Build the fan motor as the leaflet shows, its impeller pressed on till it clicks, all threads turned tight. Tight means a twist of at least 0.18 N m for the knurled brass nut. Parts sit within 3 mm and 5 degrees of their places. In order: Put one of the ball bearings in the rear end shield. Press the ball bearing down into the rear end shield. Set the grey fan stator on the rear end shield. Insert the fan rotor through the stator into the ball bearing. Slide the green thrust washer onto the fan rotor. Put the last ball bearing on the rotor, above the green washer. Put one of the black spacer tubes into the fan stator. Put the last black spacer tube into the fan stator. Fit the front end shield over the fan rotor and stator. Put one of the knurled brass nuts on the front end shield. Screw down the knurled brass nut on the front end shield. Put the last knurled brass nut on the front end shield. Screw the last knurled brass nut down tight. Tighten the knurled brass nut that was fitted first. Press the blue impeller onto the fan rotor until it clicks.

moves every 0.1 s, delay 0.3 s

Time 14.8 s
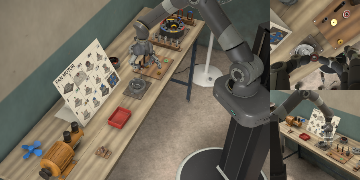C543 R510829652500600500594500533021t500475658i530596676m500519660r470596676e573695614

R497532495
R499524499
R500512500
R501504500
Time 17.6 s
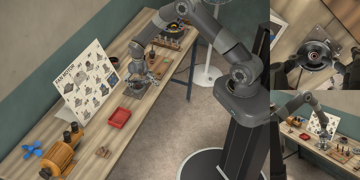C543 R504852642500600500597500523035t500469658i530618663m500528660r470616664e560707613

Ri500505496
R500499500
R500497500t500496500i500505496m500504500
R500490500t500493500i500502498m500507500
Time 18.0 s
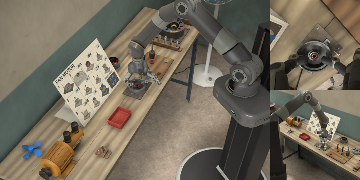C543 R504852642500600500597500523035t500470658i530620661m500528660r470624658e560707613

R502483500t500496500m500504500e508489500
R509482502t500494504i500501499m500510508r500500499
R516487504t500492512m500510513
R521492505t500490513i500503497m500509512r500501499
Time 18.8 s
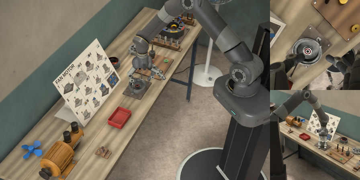C543 R513844644500600500597500523064t500456670i530623659m500543673r470625656e567699613

R501503500t500501499
Rt500501499
hold
R500501500
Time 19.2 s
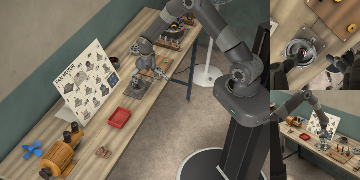C543 R515847644500600500597500523067t500453672i530622659m500544674r470625657e567700614

R500507500
R500513500
R499515500
R500514500
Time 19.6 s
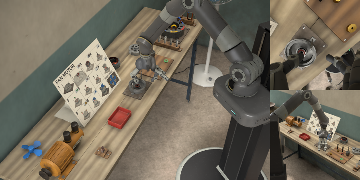C543 R515848644500600500597500523066t500455671i530622659m500544674r470625657e567701614

R502515500t500498501
R502515500t500497502
R502516500
R503516500t500495503
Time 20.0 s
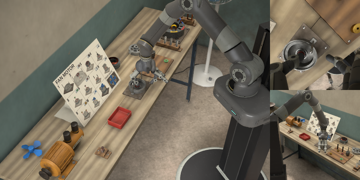C543 R514851644497600500597503523064t500457670i530622659m500544674r470625657e566702616

R503517500t500494504
R503518500
R503519500t500493505
Rt500492505
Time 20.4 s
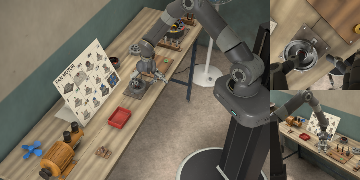C543 R514852644495600499597505523063t500457669i530622659m500544674r470625657e567703617

R503520500
Rt500491505
Rt500491506
hold
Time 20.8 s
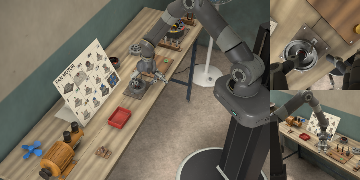C543 R514852644494600499597506523063t500457669i530622659m500544674r470625657e568703618

R502520500
Rt500491505
hold
hold
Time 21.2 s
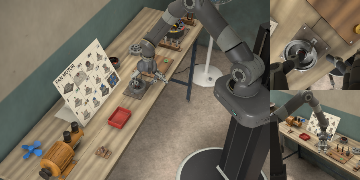C543 R514852644493600499597507524063t500457671i530622659m500544674r470625657e568702618

R502515500
R502508500t500490504
R500497500
R499487499
R499482499t500499500
R500483499t500504498
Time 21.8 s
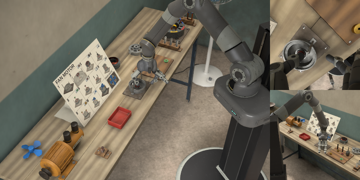C543 R515851645494600499597506523065t500455672i530622659m500544674r470625657e569702617

R500491500t500506497
hold
hold
hold
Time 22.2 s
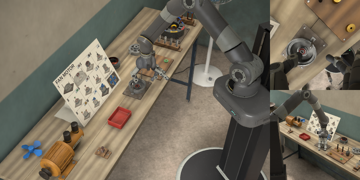C543 R515845644499600500597501523071t500450674i530622659m500543674r470625657e568698613

Rt500498501m500502501
Rt500486506m500513505
Rt500469508m500530507
Rt500463505m500535505
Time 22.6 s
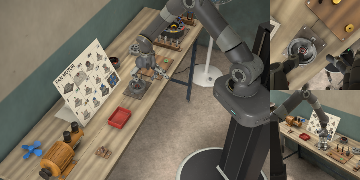C543 R515844644500600500597500523067t500454672i530622659m500544674r470625657e568698612

Rt500468500m500531500
Rm500521497
Rt500489497
Rt500494498
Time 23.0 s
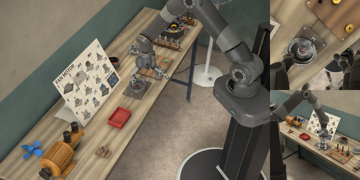C543 R515844644500600500597500523137t500419679i530622659m500579681r470625657e568698612

hold
R500496500
R500488501500499500500
R495483505502496502500
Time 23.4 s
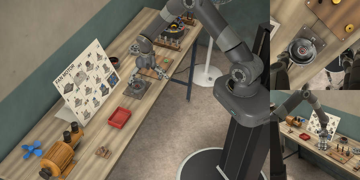C543 R515844644500600500597500523152t500409676i530622659m500590678r470625657e568698612

R489484511505492505500e510491499
R484486517507489508500t500508500i500502498m500491500
R481487520508487509500t500512500m500488500
R480488521509486509500t500511500m500488500
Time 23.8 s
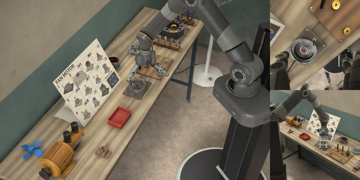C543 R512838647496600504596503529152t500407676i530622659m500591678r470625657e571694611

R479488521509486509500t500509499i500503497m500489499
R480488521509487510500t500508500m500489500
R481488522509487510500t500507500m500490500
R481489521508486510500t500507500m500495500
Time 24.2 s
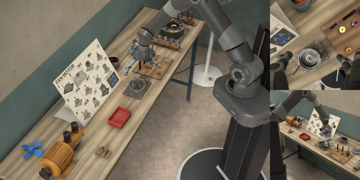C543 R503833656481597514587510549133t500420676i530621660m500576678r470625657e574693613

R480489521508486510500t500507499m500497500
R480489522509487510500t500498500i500503497m500495500r500499501
R480488522509486510500t500498499i500504496m500499500r500499500
R480489521509486509500t500502500r500499500
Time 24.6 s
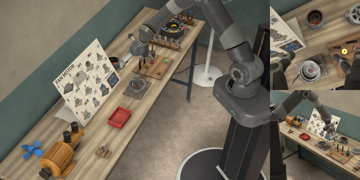C543 R495828665466592519575514565117t500427677i530621661m500567678r470625657e577693616

R481490522508486509500t500505500i500504497m500495500r500499501
R480489522508486510500i500505496m500501500r500501499
R481489522508487511500
R480489522509486510500
